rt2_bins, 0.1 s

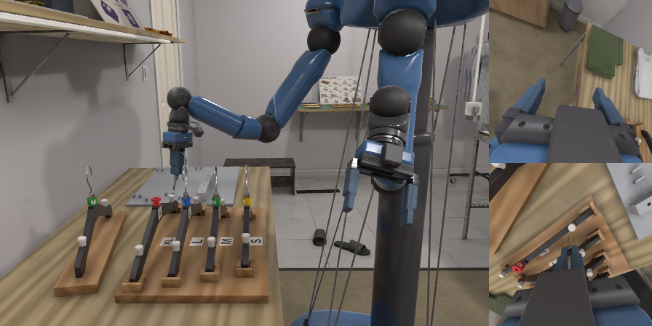R 618 -126 184, 10 6 -99, -67 -73 -12, 8. L 336 539 259, 40 50 -77, 91 -31 27, 94. Base. Camera 731 1122 528, -25 -93 -25, -96 26 -2

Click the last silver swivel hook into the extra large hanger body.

0 131 133 131 131 130 119 255 128 128 128 128 128 128 0 128 128 128
